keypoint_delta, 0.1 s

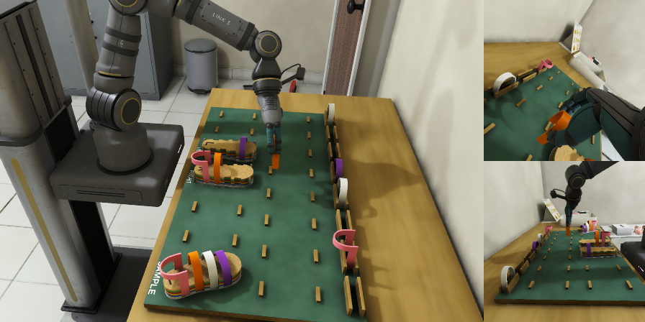R 86 510 733, 15 99 -2, -11 0 -99, 38, tips 12 13 105, 17 63 106, 3 64 106. Base. Camera 650, 1 61 79, 100 -1 0

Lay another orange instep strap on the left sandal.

R446502553497500495497500504t500502500i500500500m500499500 B500500500
